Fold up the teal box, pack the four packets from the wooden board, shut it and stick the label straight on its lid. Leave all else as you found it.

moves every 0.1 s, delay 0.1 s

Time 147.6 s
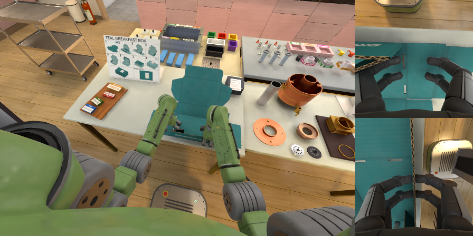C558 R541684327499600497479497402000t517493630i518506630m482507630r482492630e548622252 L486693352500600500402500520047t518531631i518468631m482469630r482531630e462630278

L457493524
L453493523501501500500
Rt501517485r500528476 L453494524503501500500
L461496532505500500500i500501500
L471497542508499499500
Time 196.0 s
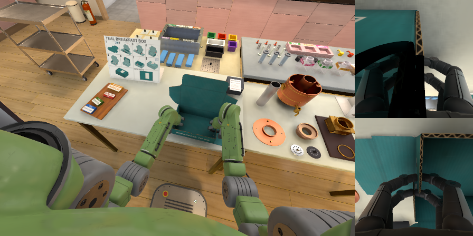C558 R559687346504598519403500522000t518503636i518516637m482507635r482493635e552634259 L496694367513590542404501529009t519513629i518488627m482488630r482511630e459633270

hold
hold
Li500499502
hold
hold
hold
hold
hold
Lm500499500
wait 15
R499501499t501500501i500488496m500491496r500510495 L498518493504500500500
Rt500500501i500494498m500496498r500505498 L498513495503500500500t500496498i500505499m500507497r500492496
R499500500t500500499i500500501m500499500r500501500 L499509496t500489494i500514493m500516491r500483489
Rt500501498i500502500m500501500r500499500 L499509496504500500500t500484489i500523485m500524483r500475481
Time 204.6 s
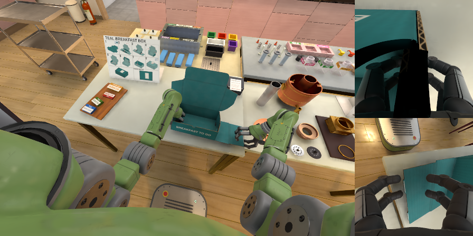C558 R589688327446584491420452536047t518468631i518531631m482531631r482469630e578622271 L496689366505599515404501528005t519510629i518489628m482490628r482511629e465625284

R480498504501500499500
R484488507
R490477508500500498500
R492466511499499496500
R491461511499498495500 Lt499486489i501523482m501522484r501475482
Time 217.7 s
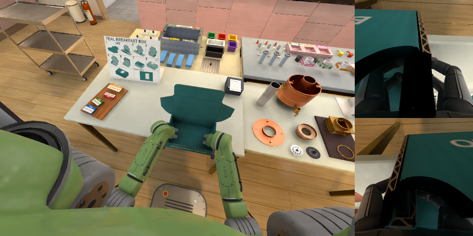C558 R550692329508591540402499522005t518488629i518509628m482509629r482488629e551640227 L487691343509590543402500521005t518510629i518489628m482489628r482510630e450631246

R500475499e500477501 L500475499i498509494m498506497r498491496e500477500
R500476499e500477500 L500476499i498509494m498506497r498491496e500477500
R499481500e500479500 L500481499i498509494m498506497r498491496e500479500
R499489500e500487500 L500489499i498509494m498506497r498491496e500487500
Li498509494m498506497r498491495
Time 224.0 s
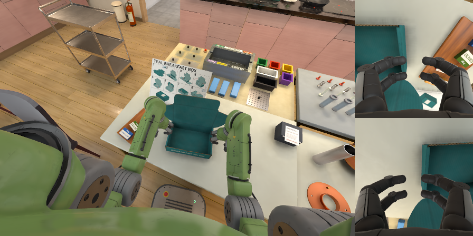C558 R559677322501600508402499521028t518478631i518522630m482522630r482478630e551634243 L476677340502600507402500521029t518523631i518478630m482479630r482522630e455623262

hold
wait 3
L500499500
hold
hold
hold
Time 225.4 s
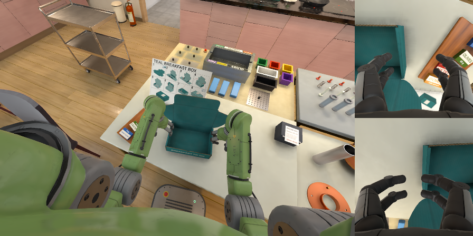C558 R559677322501600507402500522028t518478631i518522630m482522630r482478630e551633243 L476677340502600507402500521117t518567648i518434648m482433648r482566648e455623262

hold
Li500495499m500496499
Li500498500r500502500
Rt500497503i500503503m500503503r500497503
Rt500487511i500515512m500515512r500486512
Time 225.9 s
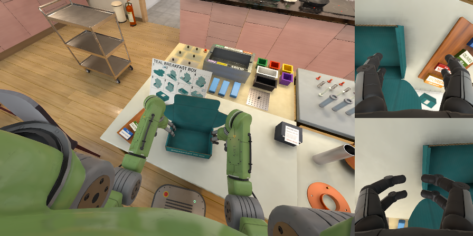C558 R559677322501600507402500522028t518478631i518522630m482522630r482478630e551633243 L476677340502600507402500521126t518574646i518426646m482426646r482574646e455623262

Rt500468517i500534517m500534517r500467517
Rt501458513i500542513m500543513r500458513
Rt501467505i500536504m500536504r500464504
Rt500479499i500521499m500521499r500479499
hold
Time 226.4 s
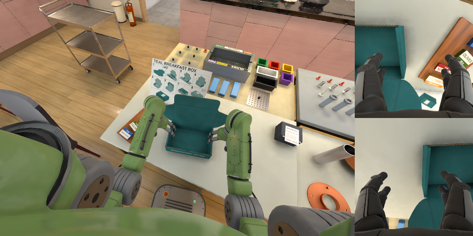C558 R559677322501600507402500522120t519433648i518568648m482569648r482432648e551633243 L476677340502600507402500521126t518574646i518426647m482426646r482574647e455623262

hold
R502499499500499500500t500500499i500499500r500501500 L499500499t500499500i500501500m500501500r500499500
R510497497499495500500t500509500i500494500m500494500r500507500 L490501502498502500500t500498501i500502501m500503501r500498501
R520495494499490501500t500512500i500488500m500488500r500512500 L479502507497505501500t500494502i500508503m500509503r500492503
R531493492499483503500t500511500i500489500r500511500 L467504512495508501500t500498500i500502500m500502500r500498500
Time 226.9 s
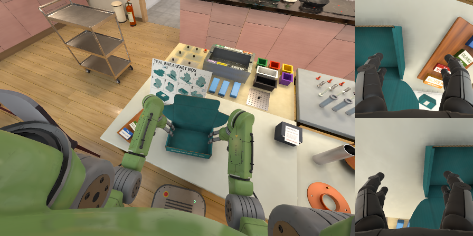C558 R564676321500600507401499514117t518434647i518567647m482568647r482434647e552632243 L472678342501600505403500525126t518571647i518428648m482430647r482572648e455623264

R540491490499478503500t500508499i500489499m500490499r500511499 L458505515494510501500t500498501i500503501m500504501r500497501
R544489490499477503500t500505500i500489500m500490500r500511500 L457506521494511502500t500493502i500510503m500511503r500490503
R543489490498477502500t500504500i500489500m500489500r500512500 L462506528495512502500t500501499i500498499m500498499r500502499
R535492492499481502500t500505500i500488500m500488500r500512500 L475505537498512501500t500497500i500505501m500505501r500495501
R524494494499487501500t500507500i500488500m500489500r500512500 L489505545500511501500t500504498i500494497m500493497r500506497
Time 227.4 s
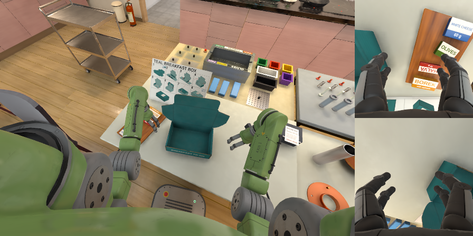C558 R584672317492600503403493476092t518444647i518551647m482553647r482450647e556627246 L453681353500600494409503542118t518568648i518434649m482435649r482566649e454622277

R513496496499493500500t500508500i500488500m500489500r500512500 L501504548503510501500t500498500i500501500m500501500r500500499
Rt500508500i500488500m500488500r500512500 L509504549504509500500t500503499i500496498m500494498r500504498
Rt500509500i500488500m500488500r500512500 L511507547504508499500
Rt500509500i500488500m500488500r500512500 L511509544505506499500
Rt500509500i500488500m500488500r500511500 L509513533504503500500
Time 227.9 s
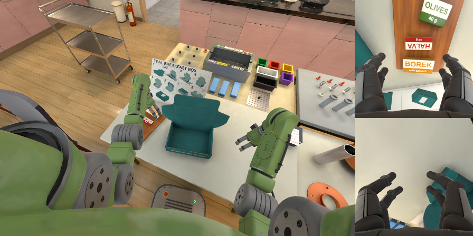C558 R589671315491600502406492468058t518458647i518532647m482534647r482469647e558625248 L455686382501600498419502558124t518570647i518431647m482430647r482569647e454617305

Rt500511500i500495500m500489500r500505500 L507514521
Rt500512500i500495500m500494500r500504500 L504509509
Rt500512500m500496500
Rt500502499i500494499m500495499r500506499
Rt500505498i500488497m500488497r500512497 L501499499
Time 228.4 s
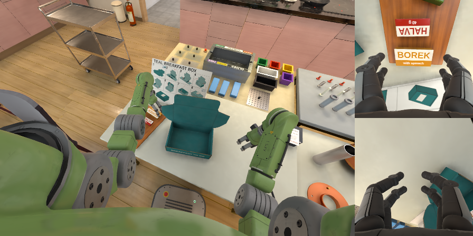C558 R589671315491600501406492468034t518473647i518524647m482524647r482476647e558625248 L456690387500600500419500559124t518570647i518430647m482430647r482570647e454616311

Rt500502500i500499500m500498500r500501500 L501501500
Rt500508499i500494498m500494498r500505498 L502508502
Rt500502501i500506501m500506501r500494501 L504516504
Ri500505501r500495501 L503519503
L501520501
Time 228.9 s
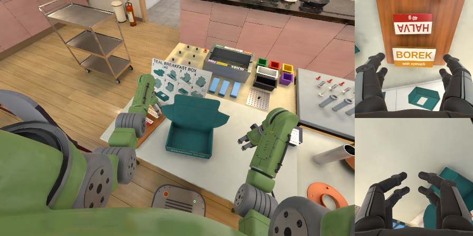C558 R589671315491600501406492468027t518478646i518520646m482520646r482479646e558625248 L458696389500600500419500559124t518570647i518430647m482430647r482570647e455616313

L500519499
L500516498
L500508499
hold
L500500498
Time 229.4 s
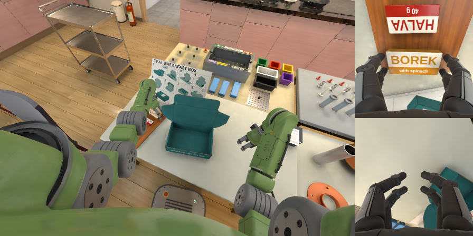C558 R589671315491600501406492468030t518477647i518523646m482523646r482477646e558625248 L458703389500600500419500559124t518570647i518430647m482430647r482570647e455616315

hold
hold
hold
L500501498t500494500i500504500m500505500r500496500
L500503498
L500503498i500504500m500505500
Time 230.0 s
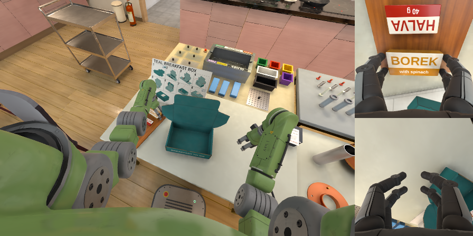C558 R589671315491600501406492468030t518477647i518523646m482523646r482477646e558625248 L458704389500600500419500559116t518566647i518433647m482434647r482566647e455617315

Lt500498500i500504500m500505500r500497500
Lt500498500i500504500m500505500r500496500
Lt500498500i500504500m500505500
Lt500497500i500504500m500505500r500496500
L500497499t500502500i500504500m500499500r500496500
L499488499i500505500m500499500r500501500
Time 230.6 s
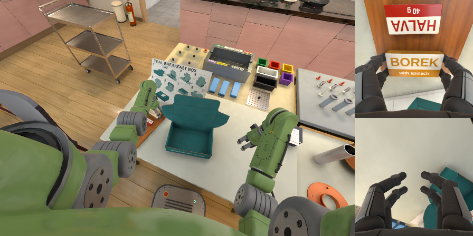C558 R589671315491600501406492468030t518477647i518523646m482523646r482477646e558625248 L458704389500600500419500559108t518563647i518438647m482439646r482563647e455617315

L499476498t500499501i500502501m500504501r500498501
L499464495500499500500t500493501i500507501m500511501r500492501
L498458489499498500500t500489502i500513502m500516502r500485502
L495467474497496501500t500489501i500514501m500515501r500485501
L491481459496493501500t500502499i500498499m500498499r500503499
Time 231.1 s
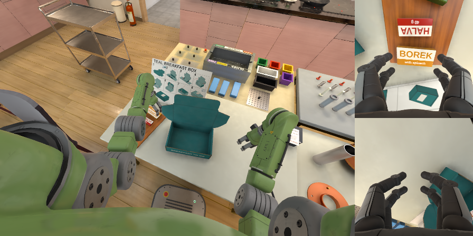C558 R589671315491600501406492468030t518477647i518523646m482523646r482477646e558625248 L457687383499600499417500556087t518554648i518451648m482453648r482551648e455617307

L489489451495491501500t500502498i500498498m500499498r500502498
L489491450495490501500t500500498i500500498m500502498r500500498e497510463
L493493449495490501500t500494499i500503499m500504499r500498499
L499494450495491501500t500492500i500505500m500505500r500496500
L514495455496491501500t500493500i500506500m500506500r500495500
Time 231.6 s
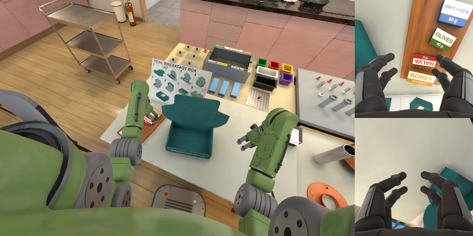C558 R589671315491600501406492468030t518477647i518523646m482523646r482477646e558625248 L453682357498600492409502540084t518551646i518452646m482455646r482551647e454622284

L529496461498492501500r500495500
L540498471500494500500t500497500i500505500m500505500r500495500
L546500479501496500500t500497500i500505500m500505500r500495500
L549501483501496499500t500497500i500505500m500505500r500495500
L549501484501496499500t500496500i500505500m500505500r500495500
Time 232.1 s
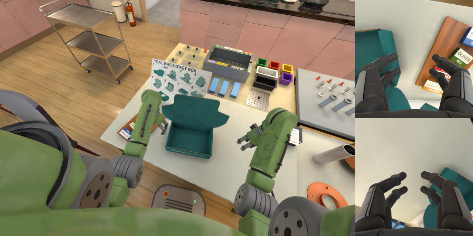C558 R589671316491600501406492468030t518477647i518523646m482523646r482477646e558625249 L471681343498600493405500531071t518545646i518459646m482462646r482544647e456621273

L550501484502496499500t500495500i500505500m500505500r500495500
L550500485502497499500t500495500i500505500m500505500r500495500
L549500484502497499500t500495500i500505500m500505500r500495500
L549501484502496498500t500495500i500505500m500505500r500495500
L549501484502496498500t500495500i500505500m500505500r500495500
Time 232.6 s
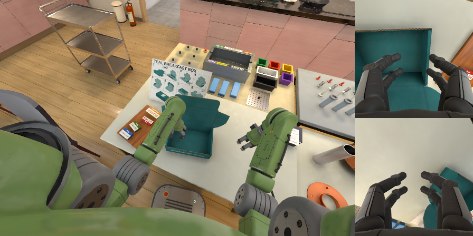C558 R589671316491600501406492468030t518477647i518523646m482523646r482477646e558625248 L498681335498600497403499524057t518538646i518466646m482469646r482537647e461620270

L546501485502497499500t500495500i500505500m500505500r500495500
L535504489502498499500t500495500i500505500m500504500r500495500
L521508493t500495500i500505500m500504500r500495500
L509506496500499499500t500495500i500505500m500504500r500495500
L502502498t500495500i500505500m500504500r500495500
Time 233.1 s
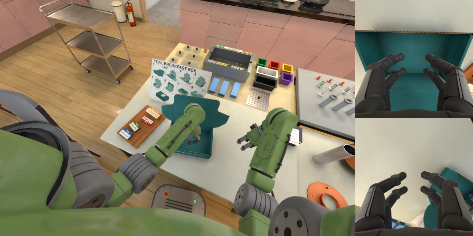C558 R589671316491600501406492468030t518477647i518523646m482523646r482477646e558625248 L517684330499600500402499520042t518531647i518473647m482475646r482530647e467620271

Lt500495500i500505500m500504500r500495500
Lt500495500i500505500m500504500r500495500
Lt500495500i500505500m500504500r500495500
Lt500495500i500505500m500504500r500495500
Lt500495500i500505500m500504500r500495500
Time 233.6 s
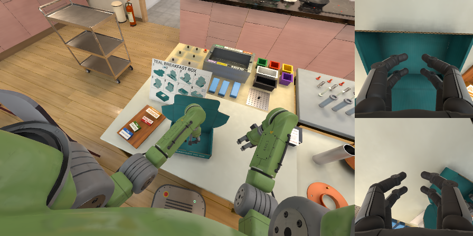C558 R589671315491600501406492468030t518477647i518523646m482523646r482477646e558625248 L517684330500600500402500519027t518523646i518480647m482481646r482523647e467620271

Lt500495500i500505500m500504500r500495500
Lt500495500i500505500m500504500r500495500
Lt500495500i500505500m500504500r500495500
Lt500495500i500505500m500504500r500495500
Lt500495500i500505500m500504500r500495500
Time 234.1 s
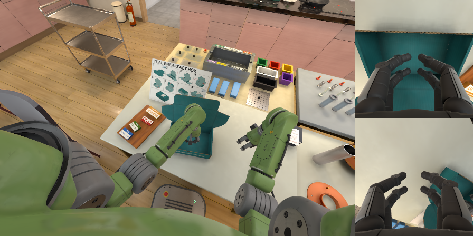C558 R589671315491600501406492468030t518477647i518523646m482523646r482477646e558625248 L517684330500600500402500519012t518515646i518487647m482486646r482515647e467620271

Lt500495500i500505500m500504500r500495500
Lt500495500i500505500m500504500r500495500
Lt500495500i500505500m500504500r500495500
L496499500t500505500i500493500m500495500r500504500
L485496502t500512500i500487500m500489500r500511500
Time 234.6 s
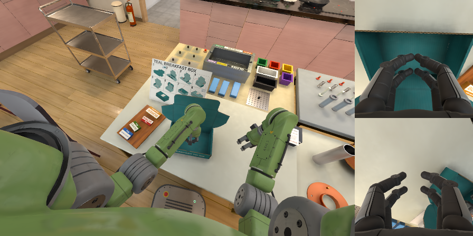C558 R589671315491600501406492468030t518477647i518523646m482523646r482477646e558625248 L517684330500600500402500519000t518509647i518493647m482491646r482509647e467620271

L473494504t500517500i500482500m500483500r500516500
L462494508500501500500t500518500i500481500m500482500r500518500
L456495511499503500500t500517500i500481500m500481500r500519500
L456497512498505500500t500517500i500481500m500481500r500519500e490503498
L457499513498505501500t500517500i500481500m500481500r500519500e492504501
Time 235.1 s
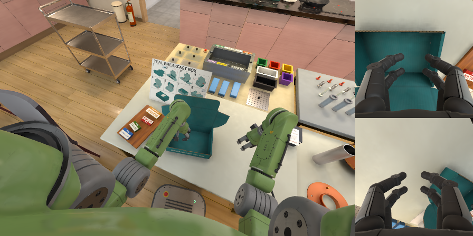C558 R589671316491600502406492468030t518477647i518523646m482523646r482477646e558625249 L500681334501600499403501522049t518533647i518468647m482468647r482532647e461620268

Re500497499 L457500513498505501500t500518500i500481500m500481500r500519500e494504503
L458499513498506501500t500518500i500481500m500481500r500519500
L458500512498506501500t500518500i500481500m500481500r500519500
L457500512498505501500t500518499i500482499m500482499r500518499
L457499513498505501500t500511499
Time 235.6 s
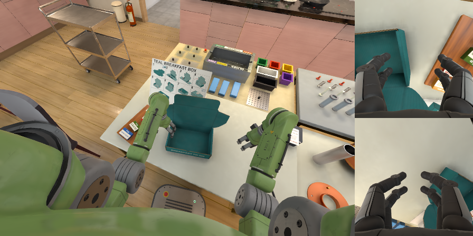C558 R589671315491600501406492468030t518477647i518523646m482523646r482477646e558624248 L474681342500600494406502533112t518564647i518436647m482436647r482564647e457621271

L458499513498506501500t500506499
L459500516498506501500t500502500m500498500
L463500521499507501500t500501500i500499500
L472501529500508501500
L482502536502508500500
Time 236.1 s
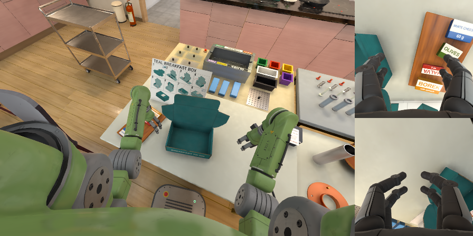C558 R589670316491600502406492468030t518477647i518523646m482523646r482477646e558624248 L454681351499600491410503544125t518571646i518430647m482430646r482569646e454621278

L494503541504508499500
L504504542505509499500
L509504542505509500500
L511504541505508500500
L511507538505506499500
